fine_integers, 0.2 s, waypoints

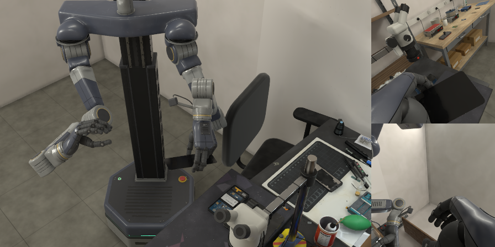R 542 -12 1181, 5 100 -6, -35 8 93, 31, tips 15 24 124, 22 70 125, 4 69 125, -13 70 122, -28 72 109. L 559 257 1083, 13 -26 -96, -95 -31 -4, 62, tips 16 -8 125, 23 -86 125, 7 -82 125, -10 -42 59, -21 -41 53. Camera 1492 278 2074, -75 -3 -66, -2 100 -2
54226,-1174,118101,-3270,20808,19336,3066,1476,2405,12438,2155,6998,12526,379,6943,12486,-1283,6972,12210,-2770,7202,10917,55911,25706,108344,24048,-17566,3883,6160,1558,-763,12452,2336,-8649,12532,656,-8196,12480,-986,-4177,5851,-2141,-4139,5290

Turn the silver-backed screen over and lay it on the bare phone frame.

52013,-1537,122400,-3303,20760,19439,3062,1461,2417,12437,2152,7003,12524,376,6943,12482,-1275,6917,12210,-2754,7193,10911,54025,30085,106742,25578,-15673,3803,4667,1602,-1371,12449,2366,-8287,12559,659,-8189,12484,-998,-4121,5914,-2110,-4141,5285
